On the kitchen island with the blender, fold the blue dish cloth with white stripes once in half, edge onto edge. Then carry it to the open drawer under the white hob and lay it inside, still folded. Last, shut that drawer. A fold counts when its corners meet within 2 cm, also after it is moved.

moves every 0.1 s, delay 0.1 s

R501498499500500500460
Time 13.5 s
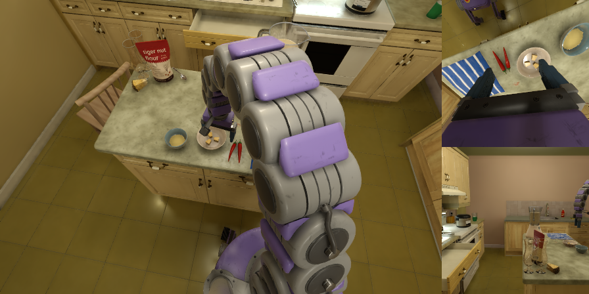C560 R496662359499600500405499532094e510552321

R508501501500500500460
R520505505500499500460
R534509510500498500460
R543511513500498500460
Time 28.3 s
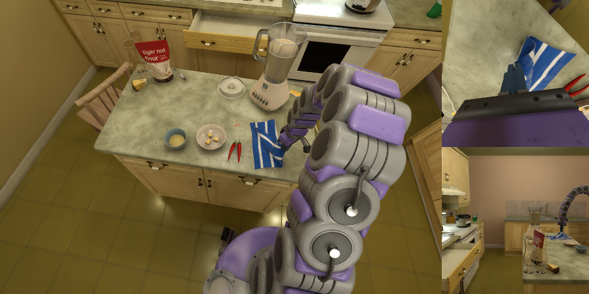C560 R565694360501600501416501446002e560574334

R463498482500511501500
R465501482499510501500
R471502484500508500500
R480502489501506500500
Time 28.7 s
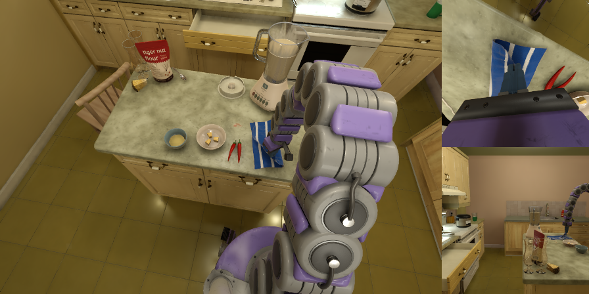C560 R550693353500600500408500460002e547573332

R490501493500504501500
hold
hold
hold
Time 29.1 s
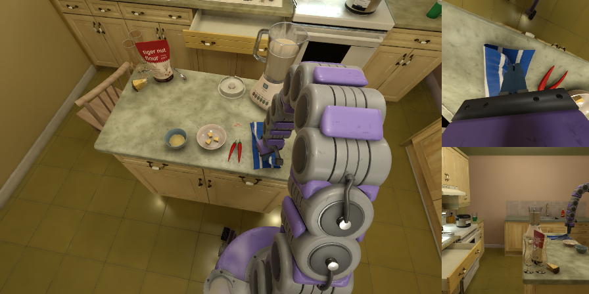C560 R546694351500600500407500464002e545573332

hold
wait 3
R499499498
R493501495500503500500
R487504491500506500500
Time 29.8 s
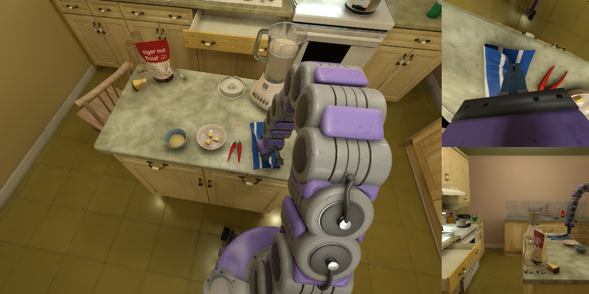C560 R545694351500600500406500465002e544573332

R484508490500507500500
R485511491500507500500
R489515493500507500500
R493517493500507500500
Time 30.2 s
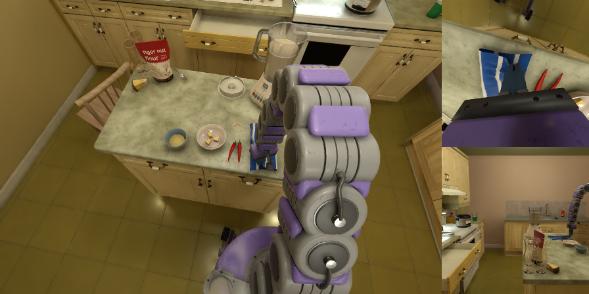C560 R539699347500600500403500475002e537578333

R496516494500506500500
R498514496501504500500
R500508498501502500500
R501501498
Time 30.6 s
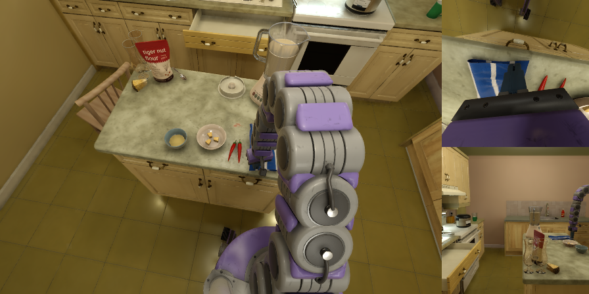C560 R537706345501600500402501482002e535583335

R501498498
hold
R501497499
R502489500
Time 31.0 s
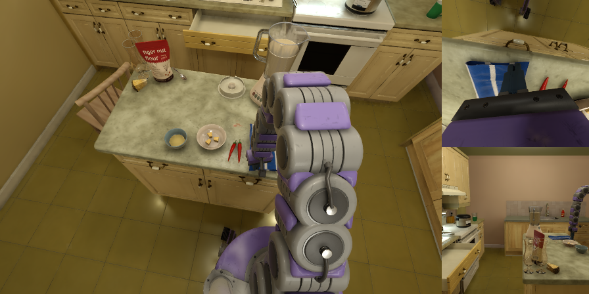C560 R537706345501600500402501482002e536583335

R504480501
R506474502
R507473504
R508473505
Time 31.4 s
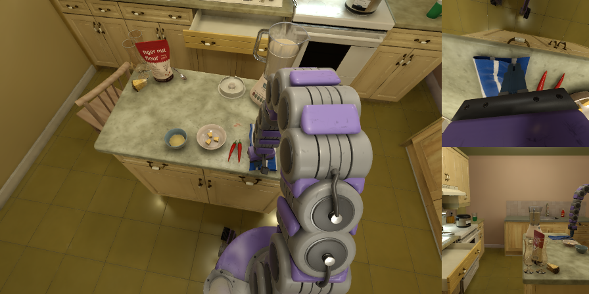C560 R539698346501600500402501482002e538574331

R509474504
R509477504
R507482503
R504489502
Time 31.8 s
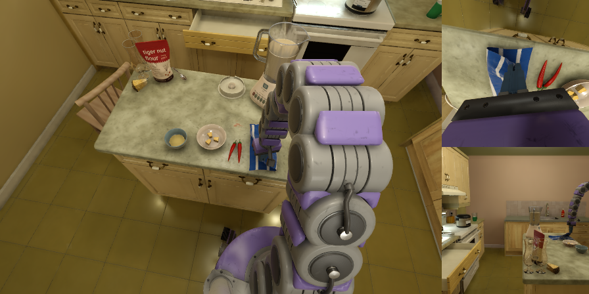C560 R542688348500600500402500482002e540567328

hold
hold
hold
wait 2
R494507496
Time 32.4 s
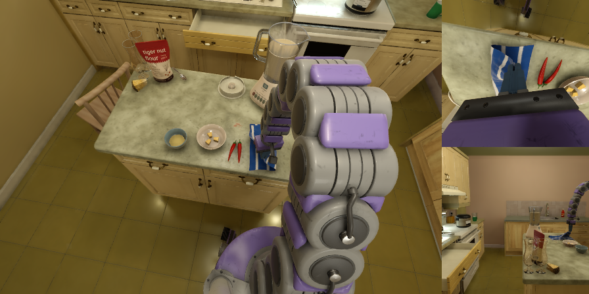C560 R542686349501600500402501482002e540566328

R487516494
R484520494
R486521493
R488524492
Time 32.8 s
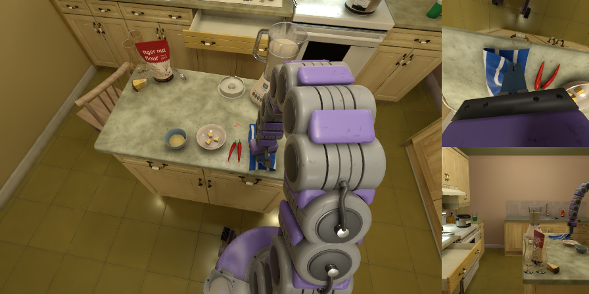C560 R537693347501600500402501482002e535573331

R491525493
R494522495
R496519496
R498511498
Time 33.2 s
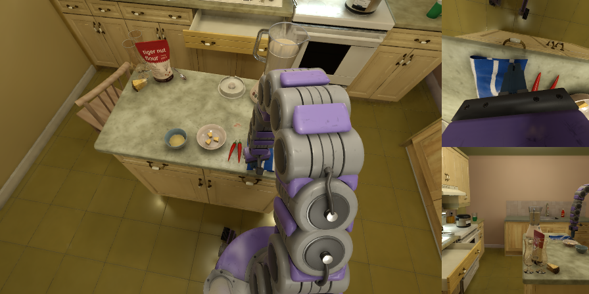C560 R533704345501600500402501482002e532582335

hold
hold
R501498498
hold
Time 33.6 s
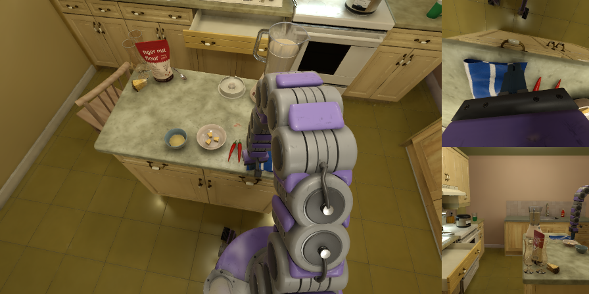C560 R533706345501600500402501482002e532583335

hold
R501498499500501500514
hold
hold
hold
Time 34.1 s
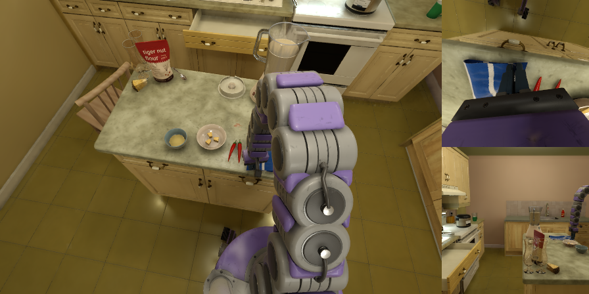C560 R533706345501600500401501483016e532583335

R499491498
R496478498
R497470498500505500524
R500471499500516500500
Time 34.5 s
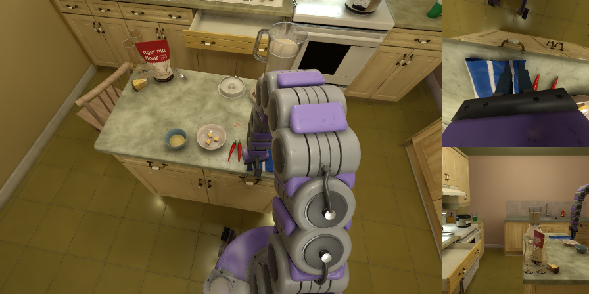C560 R532700345501600500401501484016e531576331

R503478501500525501500
R505489501500531501500
R505496501500534500500
R504498502500535500500
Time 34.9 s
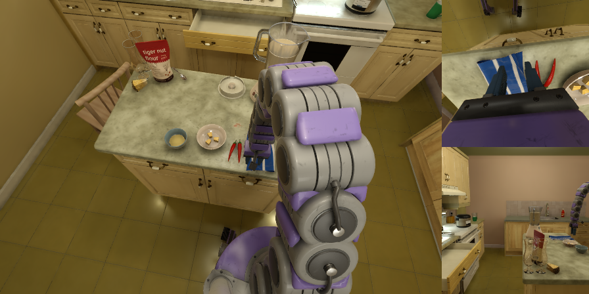C560 R533693346500600500403500523040e530571329

R504497502500534500500
R505497501500534500500
R505497501500534500500
R505497501500534500500
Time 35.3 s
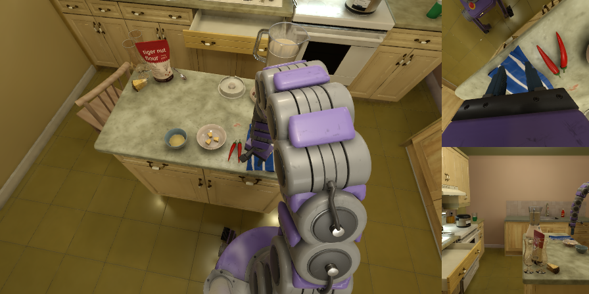C560 R535692347500600500428500569040e528571329

R504496502501534500500
R505496502501534500500
R505497502500533500500
R505497502500532500500
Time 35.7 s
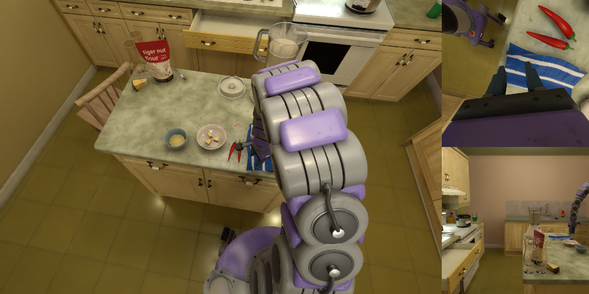C560 R537691348499600500472500596040e527572329

R503497501500528500500
R503497500500522500500
R503498500500514500500
hold
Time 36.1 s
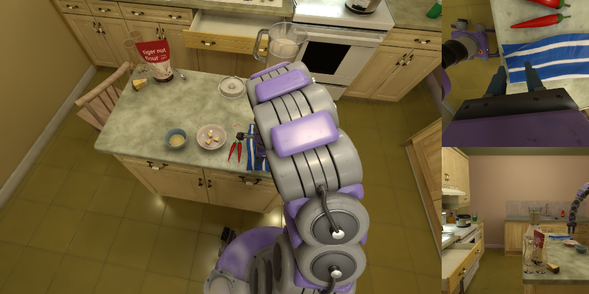C560 R538691349499600500510500600040e525572328

hold
hold
R500506495501500499494
R499515492502500499500
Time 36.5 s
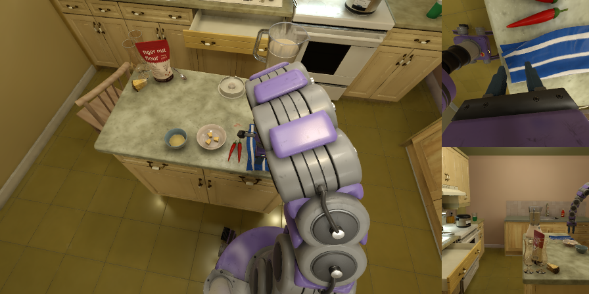C560 R538691349499600500512500599040e525573328

R498520490502500500500
R498522490502499500500
R498520490502499500500
R498515492
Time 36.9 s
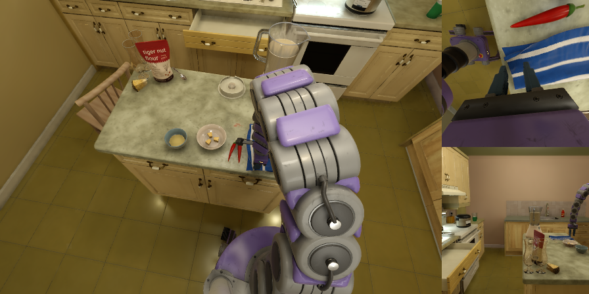C560 R537701345500600502512498599034e530580332

R496508495502500500500
R493504498
R490502499
R490501501
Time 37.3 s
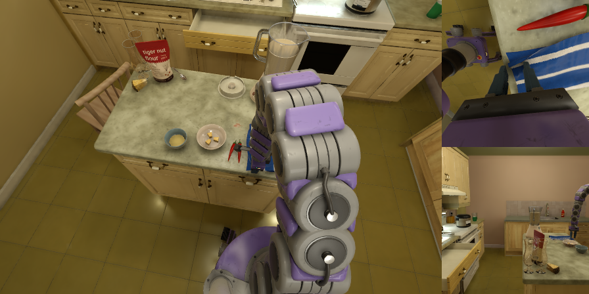C560 R534705344500600504512496599034e529582332

R491502501
R492505500500500500500
R495506499
R499505499
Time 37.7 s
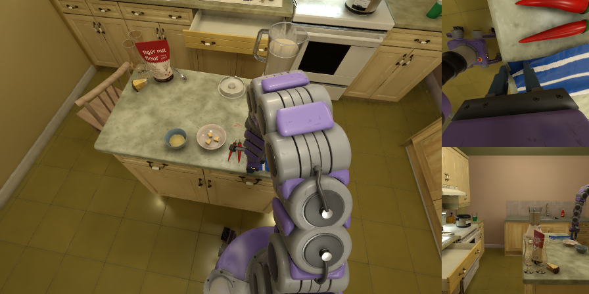C560 R530707344501600504512496599034e526584333

R501502499
hold
hold
R502501504
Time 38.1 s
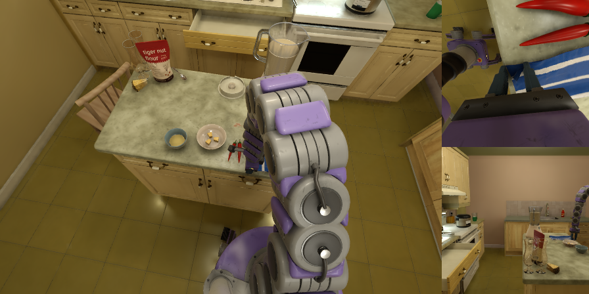C560 R530708345500600504512496599034e526585334

R502501509
R502501511
R502498509
R502486505
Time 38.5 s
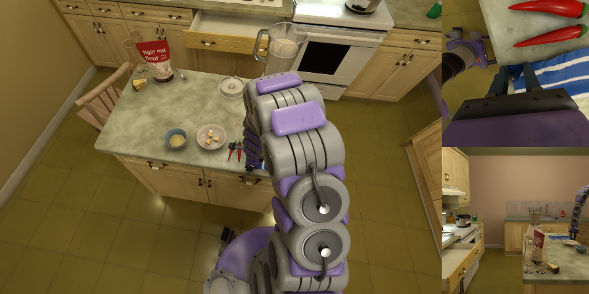C560 R531708348500600504512496599034e524585335

R502475502500497500500
R504475499500484500500
R506483497500470500466
R507492499501463501500
